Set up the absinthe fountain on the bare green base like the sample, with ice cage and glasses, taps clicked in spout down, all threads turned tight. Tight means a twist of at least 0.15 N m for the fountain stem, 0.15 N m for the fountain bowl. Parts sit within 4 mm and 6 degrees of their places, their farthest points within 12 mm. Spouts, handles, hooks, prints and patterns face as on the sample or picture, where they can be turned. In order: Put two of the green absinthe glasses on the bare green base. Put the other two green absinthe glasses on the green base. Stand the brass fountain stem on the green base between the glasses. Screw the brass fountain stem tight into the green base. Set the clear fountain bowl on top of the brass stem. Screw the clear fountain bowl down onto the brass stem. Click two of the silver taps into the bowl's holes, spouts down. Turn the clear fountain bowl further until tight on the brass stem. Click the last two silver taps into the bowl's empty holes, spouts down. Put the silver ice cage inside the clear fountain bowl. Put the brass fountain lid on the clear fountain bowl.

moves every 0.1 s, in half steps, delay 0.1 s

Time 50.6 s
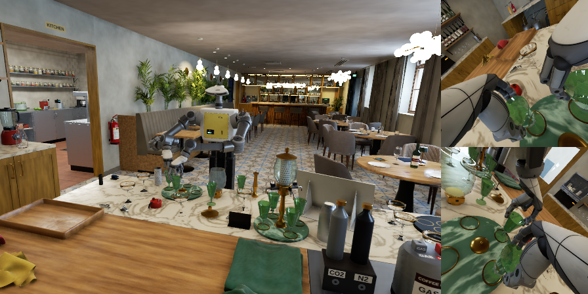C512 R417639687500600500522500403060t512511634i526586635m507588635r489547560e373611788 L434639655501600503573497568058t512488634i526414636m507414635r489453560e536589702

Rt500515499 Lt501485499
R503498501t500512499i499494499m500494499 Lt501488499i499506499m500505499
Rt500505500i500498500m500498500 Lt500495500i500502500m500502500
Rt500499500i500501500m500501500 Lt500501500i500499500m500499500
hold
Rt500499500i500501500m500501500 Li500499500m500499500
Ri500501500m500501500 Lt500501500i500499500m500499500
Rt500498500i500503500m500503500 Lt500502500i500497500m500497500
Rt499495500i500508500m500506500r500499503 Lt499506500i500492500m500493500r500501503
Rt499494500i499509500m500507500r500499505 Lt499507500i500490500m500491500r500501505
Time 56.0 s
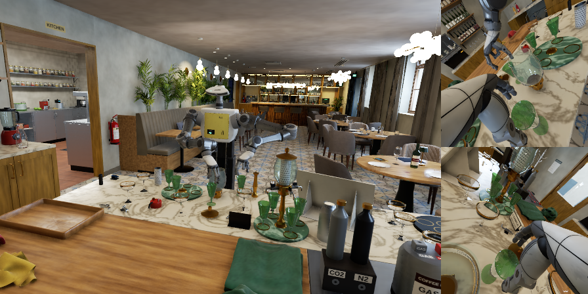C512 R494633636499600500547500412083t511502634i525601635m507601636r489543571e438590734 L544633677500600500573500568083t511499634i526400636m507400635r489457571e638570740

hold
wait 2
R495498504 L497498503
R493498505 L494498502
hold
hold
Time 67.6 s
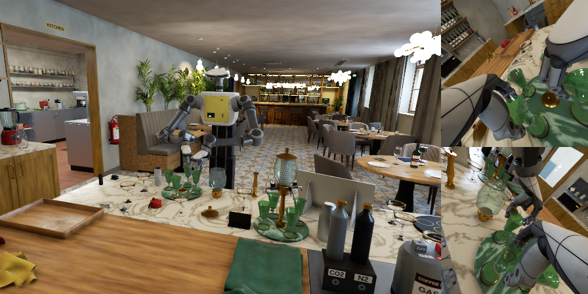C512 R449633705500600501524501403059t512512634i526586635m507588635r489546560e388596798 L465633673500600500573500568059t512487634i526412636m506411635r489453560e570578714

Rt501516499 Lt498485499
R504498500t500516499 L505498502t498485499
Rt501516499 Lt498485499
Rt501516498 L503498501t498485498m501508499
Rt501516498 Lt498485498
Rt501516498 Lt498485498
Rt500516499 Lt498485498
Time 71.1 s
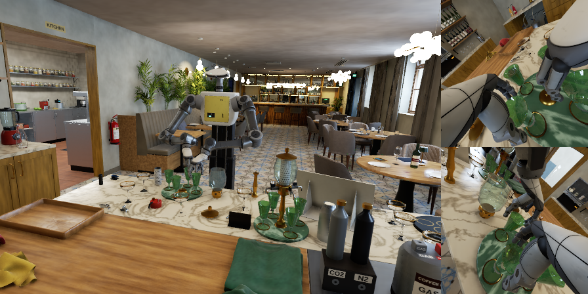C512 R449638706497600499523500403078t511504634i526598635m507598635r489544570e391598799 L465639674500600500573500568077t511496634i526403636m507402635r489456569e569581716

hold
hold
R501482502i500497500m500498500e493488488 L503486501
R506462504t501504500i500494500m500494500 L503472501
R528452517t501507500m500491500 L501456502
R555450530t502510500i500494500m500495500 L499442503500498500500
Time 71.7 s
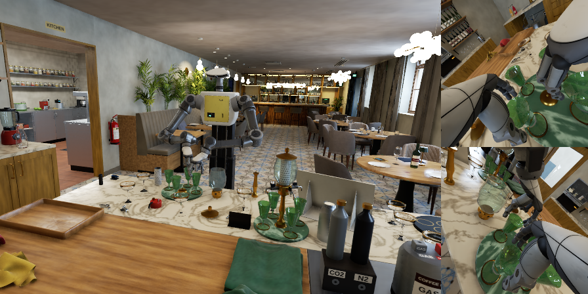C512 R450635706497600499523500403075t511504634i526595635m507596636r489544571e390596798 L465636673500600500573500568077t511496634i526403636m507402635r489456571e569579715

R577454538t501508500i500495500m500495500 L501426502500496500500
R588462545502500499500t500503500i500495500m500496500 L503418501502494499500e500462472
R594468549501500497500t500499500i500499500m500499500 L503414501502492499500e497458471
R592470548501500497500t500504499i499497500m500497499r500500499 L499414503500492500500e494462474
R589470547t500500499i500499500m500499500r500499500 L499422503499494498500
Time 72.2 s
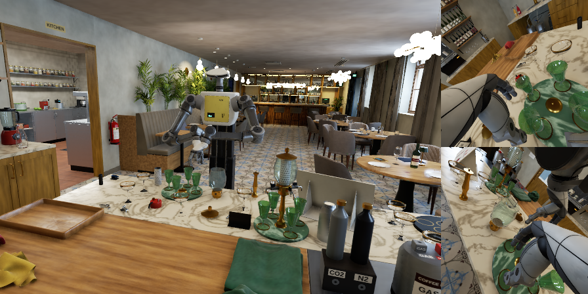C512 R470624716498600499523500403058t512513634i526587635m507587636r489544571e401602794 L465617673500600501570500572077t511496634i526403636m507402635r489456571e570571710

R581472543t500502500i500498500m500498500 L499436503499496498500
R563478533i500501500m500500501r500500501 L499452503500498500500
R541484523501500497500 L500468500500498500500
R522492513m500501500 L498482501
L499494503
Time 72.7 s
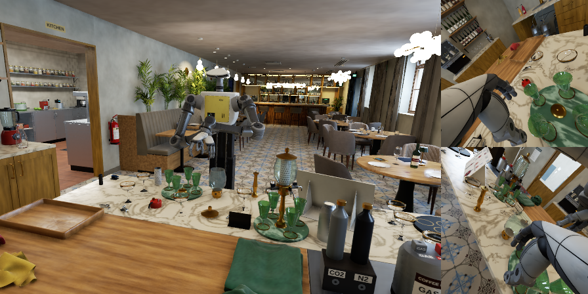C512 R489617725499600500523500403055t513515634i526587635m507586636r489543571e416606790 L465601673500600500567500574077t511496634i526403636m507402635r489456571e569565706

R499498503
Ri500499500
hold
hold
B501502500
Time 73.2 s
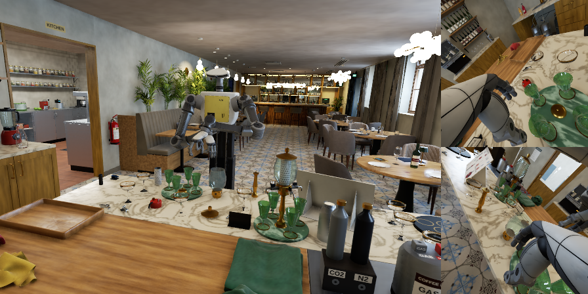C512 R490617726500600500523500403055t513515634i525586635m507587636r489544572e417607790 L465601673500600500567500574077t511496634i526403636m507402635r489456571e569564705

B503509500
B506518500
B509528500
B511537499
B514545499
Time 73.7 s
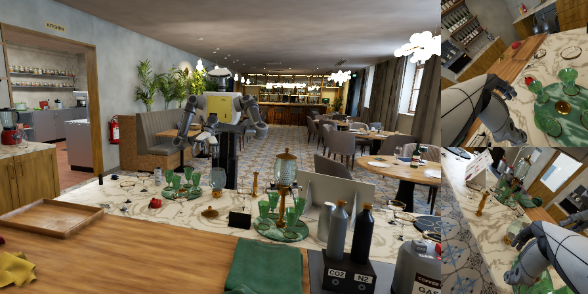C512 R497617721500600500523500403055t513515634i525586635m507587636r489544572e423607785 L472601668501600500567500574077t511496634i526403636m507402635r489456571e576564701

B516551500
B518557500
B519561499
B520563499
B520564500
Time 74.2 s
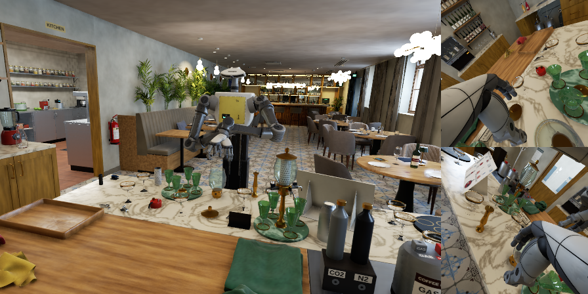C512 R521617705500600500522500403055t513515634i525586635m507587636r489544572e448607769 L496601652500600500567500574077t511496634i526403636m507402635r489456571e600564684

B520563500
B520561499
B519558499
B517553500
B514546500
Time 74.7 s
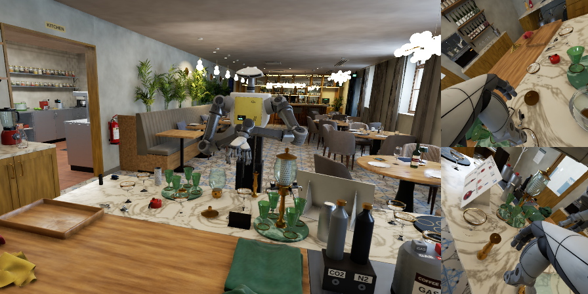C512 R553617682500600500522500402055t513515634i525586635m507587636r489544572e477607748 L528601630500600500567500574077t511496634i526403636m507402635r489456571e629564663

B512539500
B510531500
B507521500
B503512500
hold
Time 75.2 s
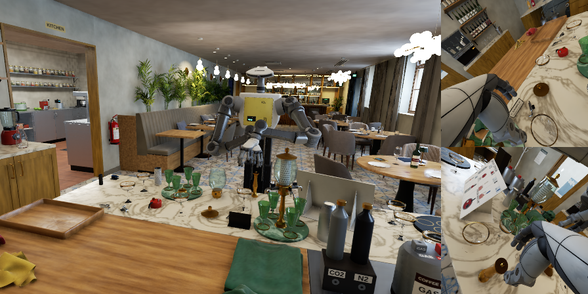C512 R568617672500600500522501402055t513515634i525586635m507587636r489544572e494607737 L543601619500600500567500574077t511496634i526403636m507402635r489456571e646564652

hold
hold
hold
hold
hold
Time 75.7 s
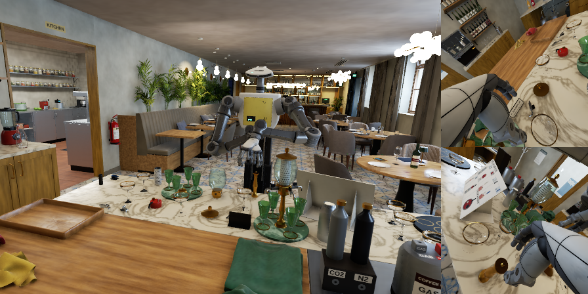C512 R568617672500600500522500402055t513515634i525586635m507587636r489544572e495607736 L543601620500600500567500574077t511496634i526403636m507402635r489456571e647564651

hold
hold
hold
hold
R499504503500504500500
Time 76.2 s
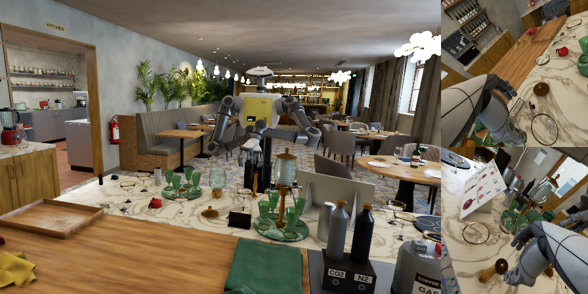C512 R568617672500600500522500402055t513515634i525586635m507587636r489544572e495607736 L543601620500600500567500574077t511496634i526403636m507402635r489456571e647564651

R498510501500510500500
R501516502500516500500
R501522504500518500500
R499522503498512501500
R499516503
